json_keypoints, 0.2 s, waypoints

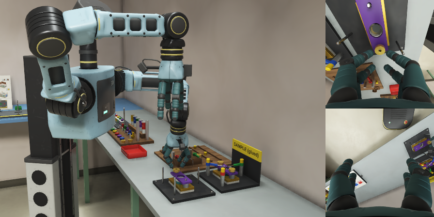R 389 -272 381, 0 0 -100, 0 100 0, 112, tips 19 -66 131, 19 66 131, -19 66 131, -19 -66 131. L 360 98 93, -7 19 -98, -95 -32 0, 26, tips 18 21 131, 19 -21 131, -19 -18 129, -19 18 129. Base. Camera 509 -1156 566, -16 97 -20, 99 16 1
{"right": {"points": [389.7, -272.1, 500.8, 389.4, -337.7, 380.7, 389.4, -206.0, 380.9], "thumb": [18.6, -65.9, 131.2], "index": [18.6, 65.7, 131.2], "middle": [-18.6, 65.7, 131.2], "ring": [-18.6, -65.7, 131.2]}, "left": {"points": [368.1, 74.7, 210.7, 338.3, 90.3, 93.2, 381.8, 105.2, 93.2], "thumb": [18.5, 21.1, 130.7], "index": [18.6, -21.1, 131.5], "middle": [-18.6, -17.5, 129.5], "ring": [-18.6, 17.5, 129.4]}, "base": [0.0, 0.0, 0.000]}

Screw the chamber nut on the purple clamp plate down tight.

{"right": {"points": [389.6, -271.8, 500.9, 389.3, -337.6, 380.8, 389.3, -205.9, 380.9]}, "left": {"points": [372.8, 79.4, 210.2, 339.2, 74.3, 92.7, 366.3, 112.7, 92.7], "thumb": [18.5, 21.4, 130.7], "index": [18.6, -21.9, 131.1], "middle": [-18.6, -20.7, 130.6], "ring": [-18.6, 20.5, 130.6]}, "base": [-0.3, 0.1, 0.000]}
